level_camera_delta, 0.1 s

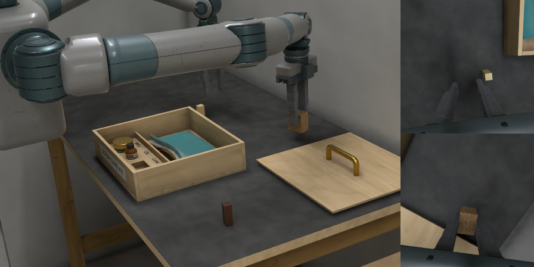R 213 678 1700, 0 100 -1, 67 1 74, 33. L -15 652 1929, 0 100 0, -86 0 -52, 42. Base. Camera 741, -3 38 92, 100 9 0

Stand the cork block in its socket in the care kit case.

R498471499501501501496 L500500500 B500500500
